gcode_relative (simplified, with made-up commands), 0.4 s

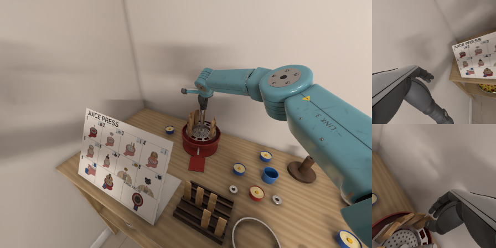R 708 -328 1037, 3 -2 -100, 84 -54 4, 18, tips 15 30 125, 21 63 126, 4 63 125. L 430 387 1268, 0 0 -100, -100 0 0, 96, tips 15 12 123, 21 -106 124, 4 -106 125. Base. Head -20 37. Camera 132 -30 1431, 75 -27 -60, -34 -94 0

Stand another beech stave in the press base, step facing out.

T1 G91 G1 X-31.6 Y13.6 Z58.9 A1.7 B-0.4 C24.3 S18.3
